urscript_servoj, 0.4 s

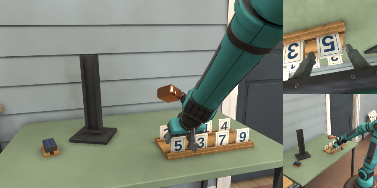R joints 8 -15 142 32 14 -40, 561 -41 71, 66 4 -75, -6 100 0, 73. Camera -139 213 413, 96 -17 -23, -18 -98 -2
servoj([0.1386, -0.2594, 2.4806, 0.5577, 0.2440, -0.6978])
rq_move(86)

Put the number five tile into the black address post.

servoj([0.1340, -0.2363, 2.4809, 0.6065, 0.2217, -0.7452])
